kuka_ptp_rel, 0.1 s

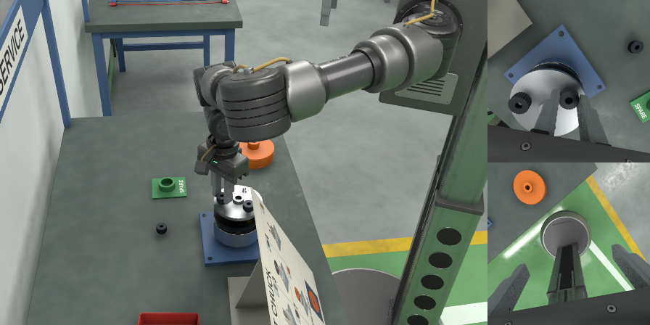R joints 116 14 -71 143 -83 34 -135, 299 -102 411, 0 0 -100, 0 -100 0, 110. L joints 91 55 -113 117 -70 -9 36, 425 364 142, 0 -1 -100, 91 -42 0, 24. Torso joints 892. Base. Camera 130 1256 957, 21 -76 -61, -96 -29 3

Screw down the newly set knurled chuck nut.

R: PTP_REL {A1 0.00, A2 0.04, A3 0.02, A4 0.05, A5 0.01, A6 0.01, A7 0.02}
L: PTP_REL {A1 0.05, A2 -0.06, A3 -0.10, A4 0.19, A5 -0.02, A6 -0.24, A7 -11.48}
L: GRIP(0.5)
